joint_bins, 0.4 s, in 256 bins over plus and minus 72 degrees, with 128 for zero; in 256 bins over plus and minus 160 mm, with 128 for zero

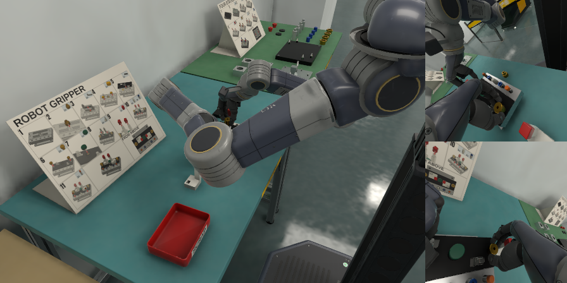R joints -31 15 0 97 -32 -92 56, 471 -82 100, 1 1 -100, 86 -51 0, 20, tips 14 29 125, 24 64 126, 7 64 126, -10 40 66, -21 38 59. L joints 30 64 -86 65 102 -79 -88, 473 80 101, -1 0 -100, 45 89 -1, 20, tips 15 -29 125, 24 -64 126, 6 -64 126, -10 -40 66, -22 -39 59. Torso joints 673. Base. Camera 125 748 701, 35 -71 -62, -90 -44 1

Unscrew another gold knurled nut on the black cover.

137 119 129 138 147 147 89 6 130 144 122 126 118 126 128 124 125 128 128 125 129 128 126 144 123 124 148 117 150 165 6 129 112 122 127 134 125 128 133 125 128 128 125 129 127 125 129 128 128 128
